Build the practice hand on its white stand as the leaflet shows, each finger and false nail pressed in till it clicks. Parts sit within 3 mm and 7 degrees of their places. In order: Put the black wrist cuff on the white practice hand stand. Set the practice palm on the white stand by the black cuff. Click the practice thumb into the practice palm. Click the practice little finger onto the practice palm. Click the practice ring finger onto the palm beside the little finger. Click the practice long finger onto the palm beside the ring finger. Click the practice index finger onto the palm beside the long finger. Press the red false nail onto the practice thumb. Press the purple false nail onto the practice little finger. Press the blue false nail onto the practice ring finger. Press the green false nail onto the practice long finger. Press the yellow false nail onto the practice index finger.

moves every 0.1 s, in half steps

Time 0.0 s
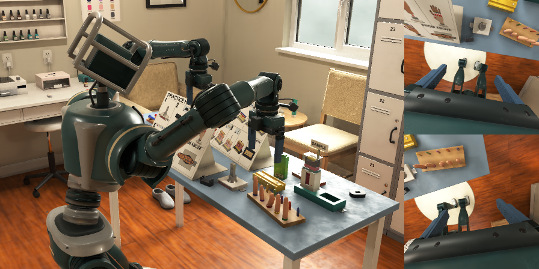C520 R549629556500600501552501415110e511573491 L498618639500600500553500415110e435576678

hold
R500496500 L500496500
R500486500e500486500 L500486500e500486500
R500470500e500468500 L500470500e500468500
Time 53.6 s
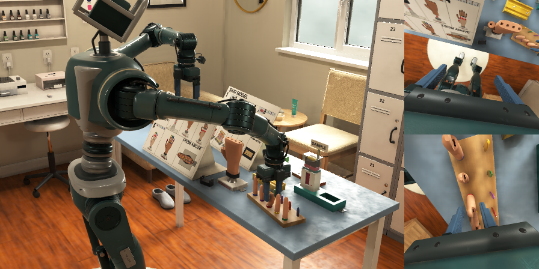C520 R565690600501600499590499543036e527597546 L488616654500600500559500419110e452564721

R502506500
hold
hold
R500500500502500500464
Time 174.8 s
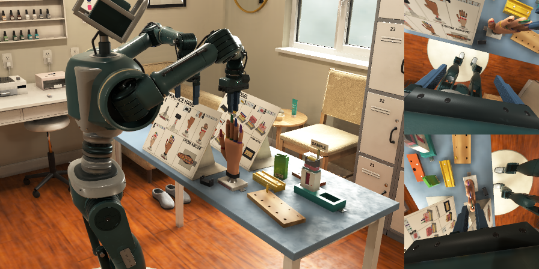C520 R532624654501600501425501434016e516553581 L487616655500600500559500419110e451564721

R531480477500442502500
R533494473498438500500
R533502475498436500500e512514481
R533500477500436502500e512512483
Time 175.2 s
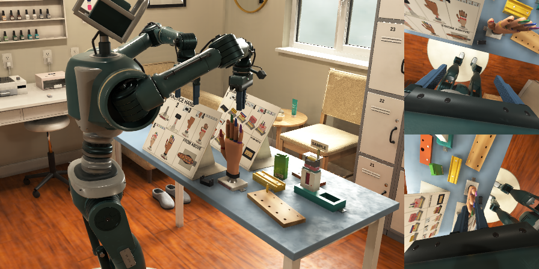C520 R538622649500600500461500408016e519556576 L487615655500600500559500419110e451564721

R535500475500436502500e512514481
R535502473500436500500
R535502475500436500500
R533500475500436500500
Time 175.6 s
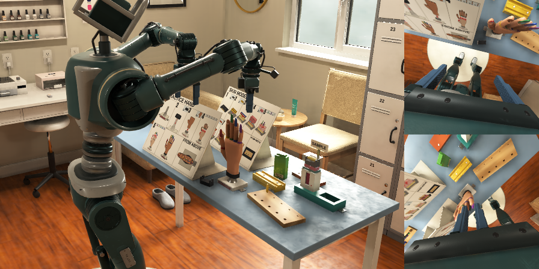C520 R546622644500600500508500400016e522560572 L487616654500600500559500419110e451564721

R533504475500434500500
R533510475498434500504e507514489
R535528475498436500500e507520487
R535548475500436500500e511530487
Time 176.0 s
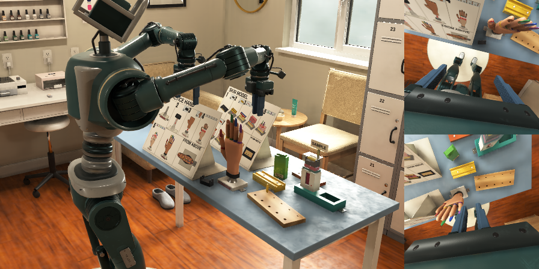C520 R553625638500600499553499416020e524564569 L487615655500600500559500419110e451564721

R535564475500436500500e513538487
R535570475500436500500e513542489
R533582477500438500500e513548491
R528596479500442500500e513554495
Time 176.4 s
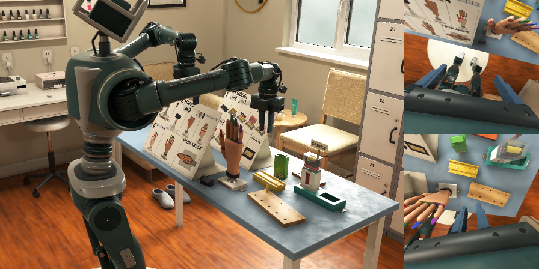C520 R561640633501600499586499449020e527573567 L487615655500600500559500419110e451564721

R522614484500454500500e510562501
R515622490500464500500e507568509
R507608495500456500500e503562508
R504586498500444498500e501546510
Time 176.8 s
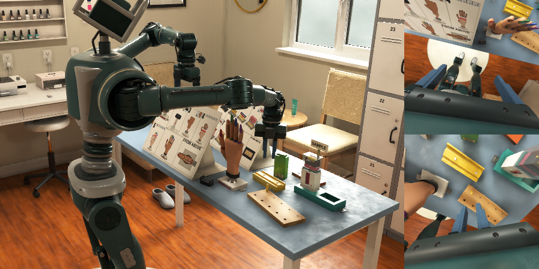C520 R564665630500600499598499481020e528587568 L488615655500600500559500419110e451564721

R502570500502438498500
R500560500502438500500
R500552500500446500500
R500548502500454500500
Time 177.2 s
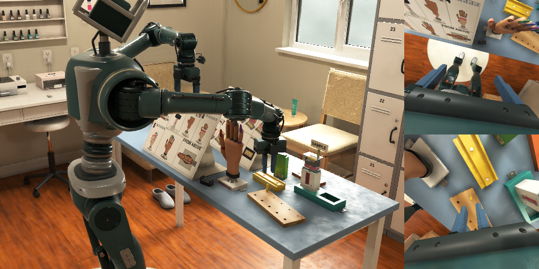C520 R565678630501600500597499525020e528596570 L487615655500600500559500419110e451564721

R500542500500466500500
R500536500500478500500
R500522500500488498500
hold
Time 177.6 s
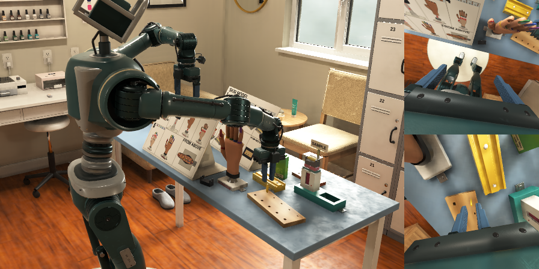C520 R565686630502600500590498543020e527601571 L487615655500600500559500419110e451564721

R500500500500500500500
hold
hold
R498508500
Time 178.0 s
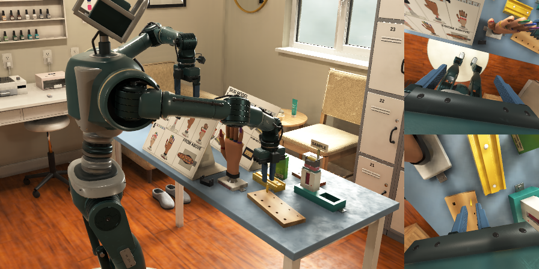C520 R565686630502600500590498543020e527601572 L487615655500600500559500419110e451564721

R498516500
R498524500
R500526502e497512514
R500522502
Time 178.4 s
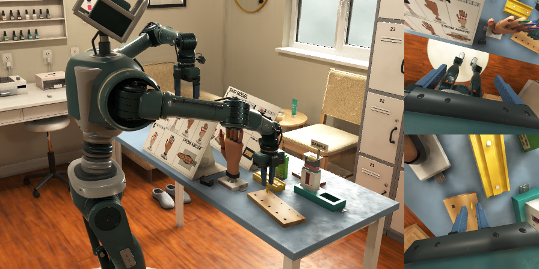C520 R564690630502600500590499543020e526603573 L487615655500600500559500419110e451564721

R500514500
hold
R500502500
R500500500500500500480
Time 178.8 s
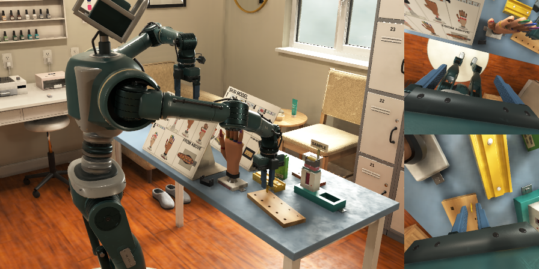C520 R564693630502600500590499543020e526604574 L487615655500600500559500419110e451564721

hold
hold
hold
hold
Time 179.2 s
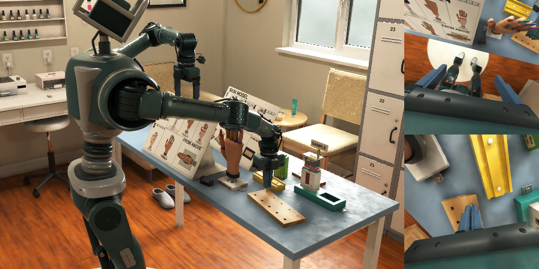C520 R564693630502600500590499543002e526604574 L487615655500600500559500419110e451564721

hold
hold
hold
R500478500
R500454500500506500500
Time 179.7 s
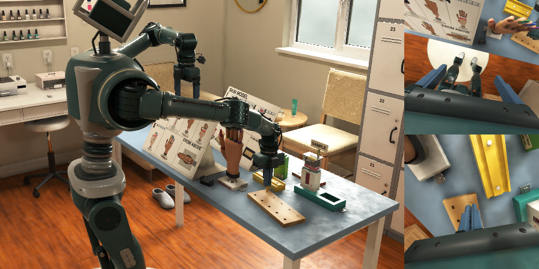C520 R564689631502600500591498542002e526603573 L488616655500600500559500419110e451564721

R500432500500522500500
R500420500500538500500e508448481
R500420500500552500500e507444489
R498428500498560500500
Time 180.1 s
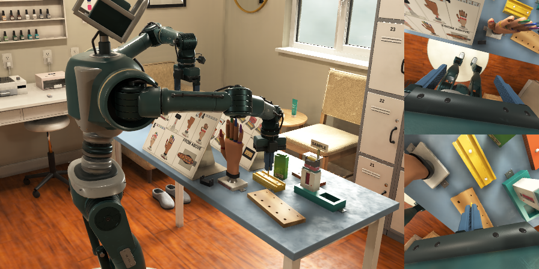C520 R564675631502600500598498518002e528593569 L487616655500600500559500419110e451564721

R498432498498564500500
R500430500500564500500
R500424500500562500500
R496416502500562502500e497452494
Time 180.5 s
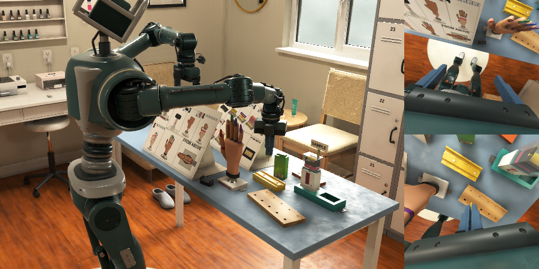C520 R564657630502600499594498466002e528584567 L487615655500600500559500419110e451564721

R489400509500554502500e494444499
R480386516500548500500e490436501
R469386523500552500500e487438507
R463396528500560500500e485442512
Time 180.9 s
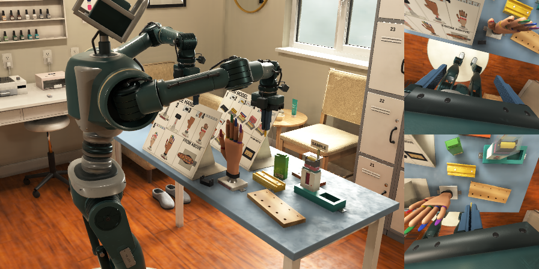C520 R559633634501600499573499431002e526571567 L487616655500600500559500419110e451564721

R458406532500562500500e482446518
R458410534500562500500
R458422532500564500500
R458438532500564500500
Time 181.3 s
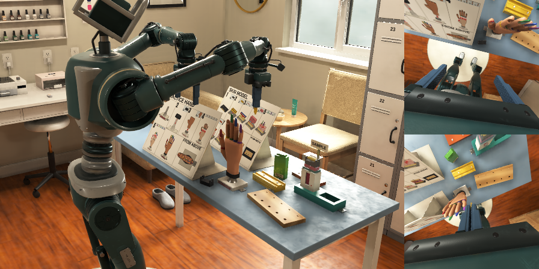C520 R550615641500600499533499406002e522560571 L487615655500600500559500419110e451564721

R458466532500564500500e481470524
R460488534500564500500e483476524
R460498534500562500500e486482523
R458500532502562500500e488484521
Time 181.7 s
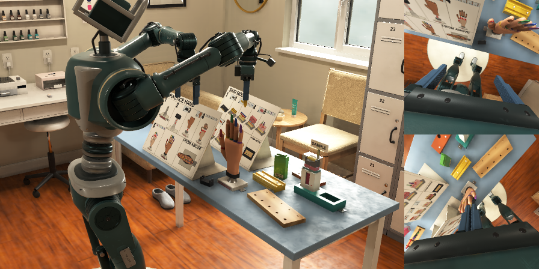C520 R541612648500600499487499401002e518555576 L487615655500600500559500419110e451564721

R458500532502564500500e486484521
R458500532500564500500
R460500532500562500500
R460504532500562498500
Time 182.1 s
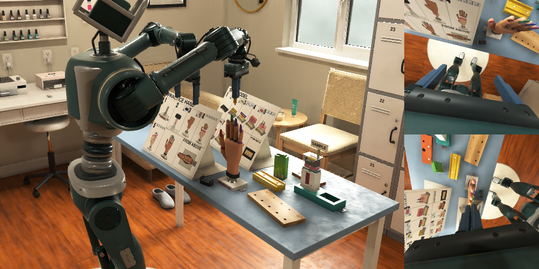C520 R532612655499600500443500418002e515551581 L487616655500600500559500419110e451564721

R461516530500562498500
R465534529502556498500e485494527
R478558518502536500500e496506520
R491574505e509522513
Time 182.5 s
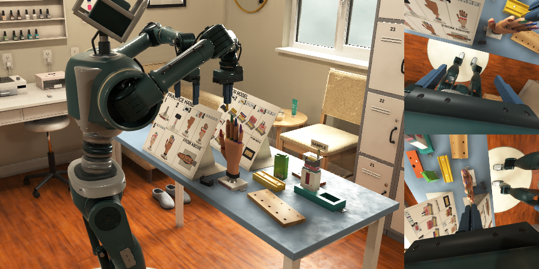C520 R525621660500600501419501441002e513551586 L487615655500600500559500419110e451564721

R500568500500502500500
R500548500
R500522500
hold
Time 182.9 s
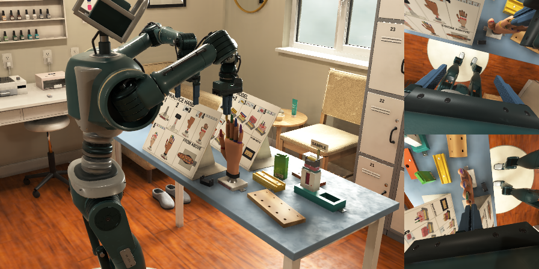C520 R526630660500600501419501441002e514555588 L487615655500600500559500419110e451564721

R500500500
R500500500
hold
R504504500
R506508501
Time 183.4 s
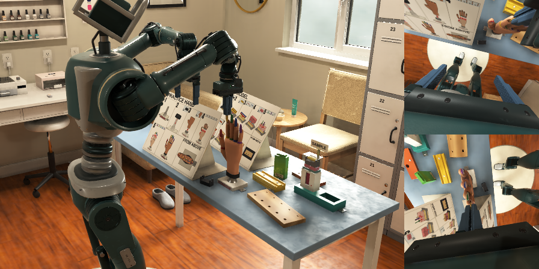C520 R526631660500600501419501441002e515555588 L487615655500600500559500419110e451564721

R504508500
R502506500
R500506500
R500508500
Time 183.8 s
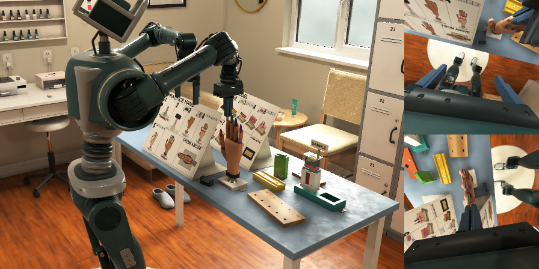C520 R526632660500600501419501441002e515556588 L487615655500600500559500419110e451564721

R500510500
R500510500
hold
hold
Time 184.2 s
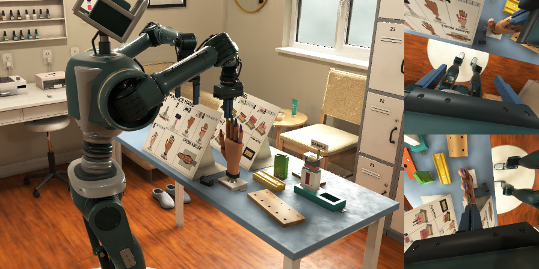C520 R526634660500600501419501441002e515557588 L487615655500600500559500419110e451564721

hold
R500506500
R500514500
R500518498
R500522498
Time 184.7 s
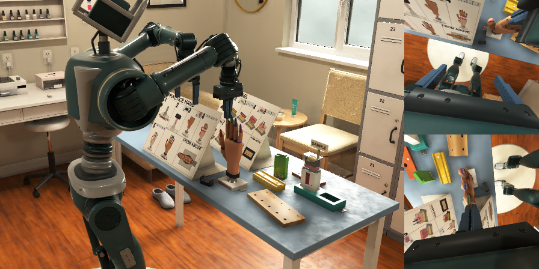C520 R526634661500600502419501441002e516557588 L487615654500600500559500419110e451564721

R502524496
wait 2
R502522496
R502514496
R502506496
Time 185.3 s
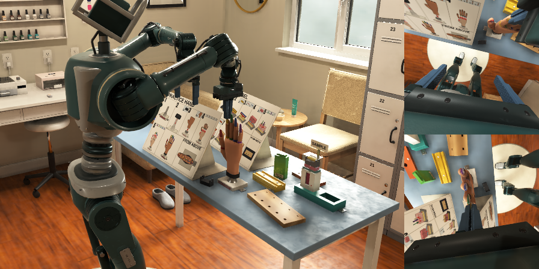C520 R526634661500600502419501441002e516558588 L487616654500600500559500419110e451564721

R502500496
R500494498
R500492500
R500490500
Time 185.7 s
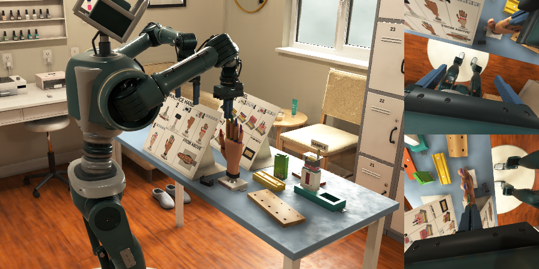C520 R527634660500600501419501441002e516558588 L488616655500600500559500419110e451564721

hold
hold
hold
R500502500e498496502 L496500520
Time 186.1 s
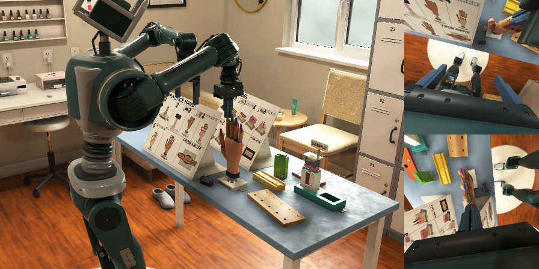C520 R526633660500600501419501441002e516557588 L488615655500600500559500419110e451564721

R500508500500502500514e498498504 L491500543
L488502573
R498498502500500500500 L486502595
R498474500 L485500609
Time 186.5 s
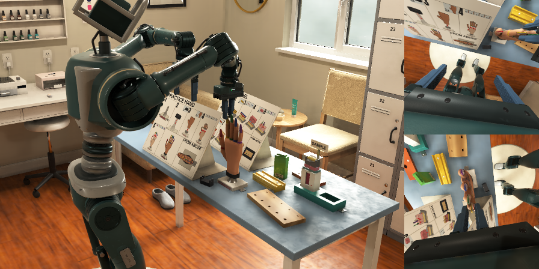C520 R526634660500600501419501441016e515557588 L485616669500600500559500419110e440568729

R492448497500500500534 L482500613500500500500
R466426482 L484500601e420524536
R437414469 L487500585e435514523
R420426458498500500500 L490500561
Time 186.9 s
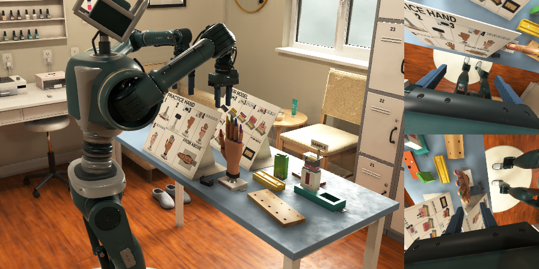C520 R519619657500600502419501441043e512548582 L482616691500600499559499419110e423573737

R416444457e472444461 L494500542
R433464465e475458471 L498500522
R454476477498500500500
R475490487
